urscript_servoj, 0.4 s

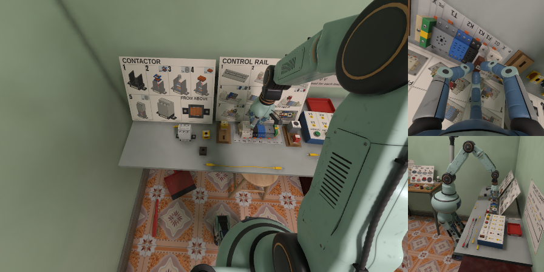R joints 1 25 108 2 38 -92, 465 -2 86, 2 1 -100, 0 100 1, 13, tips 0 -13 147, 15 9 146, -12 7 147. Torso joints 288. Base. Camera 39 213 673, 51 2 -86, 4 -100 0
servoj([0.0116, 0.4440, 1.8844, 0.0262, 0.6714, -1.6043])
rq_move(231)
set_thumb([0.000, -0.013, 0.147])
set_index([0.015, 0.009, 0.146])
set_middle([-0.012, 0.007, 0.147])
set_torso([0.288])
set_base([0.000, 0.000, 0.0000])

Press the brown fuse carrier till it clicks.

servoj([0.0004, 0.4674, 1.8648, -0.0014, 0.6892, -1.5704])
rq_move(255)
set_thumb([0.000, -0.005, 0.147])
set_index([0.009, 0.005, 0.146])
set_middle([-0.005, 0.003, 0.147])
